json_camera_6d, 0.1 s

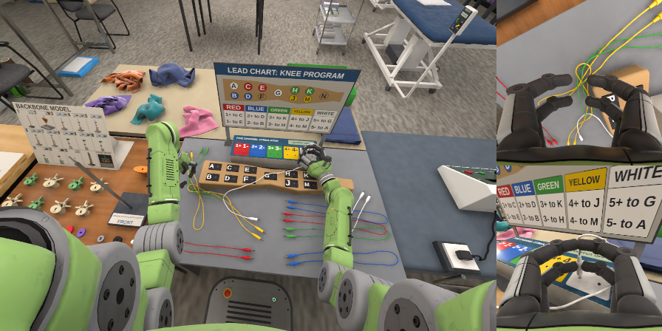R 252 -74 859, -32 -78 54, 95 -26 18, 0, tips 19 -7 133, 18 4 133, -18 10 131, -18 -10 131. L -257 54 802, 0 57 82, 48 -72 50, 19, tips 18 18 130, 18 -17 130, -18 -17 130, -18 17 130. Base. Camera 1542, 0 -58 -82
{"right": {"position": [0.252, -0.074, 0.859], "rotation": [-0.002, -0.573, -0.820, 0.948, -0.262, 0.180], "gripper": 0.000, "thumb": [0.019, -0.007, 0.133], "index": [0.018, 0.004, 0.133], "middle": [-0.018, 0.010, 0.131], "ring": [-0.018, -0.010, 0.131]}, "left": {"position": [-0.257, 0.054, 0.802], "rotation": [-0.879, -0.391, 0.274, 0.477, -0.719, 0.505], "gripper": 0.019, "thumb": [0.018, 0.018, 0.130], "index": [0.018, -0.017, 0.130], "middle": [-0.018, -0.017, 0.130], "ring": [-0.018, 0.017, 0.130]}, "base": [0.000, 0.000, 0.000]}

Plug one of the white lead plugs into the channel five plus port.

{"right": {"position": [0.252, -0.073, 0.861], "rotation": [-0.002, -0.573, -0.820, 0.948, -0.262, 0.181], "gripper": 0.000, "thumb": [0.019, 0.007, 0.122], "index": [0.018, -0.015, 0.117], "middle": [-0.018, -0.007, 0.119], "ring": [-0.018, 0.008, 0.119]}, "left": {"position": [-0.257, 0.054, 0.803], "rotation": [-0.879, -0.391, 0.274, 0.477, -0.719, 0.505], "gripper": 0.019, "thumb": [0.018, 0.018, 0.131], "index": [0.018, -0.018, 0.130], "middle": [-0.018, -0.018, 0.130], "ring": [-0.018, 0.018, 0.130]}, "base": [0.000, 0.000, 0.000]}
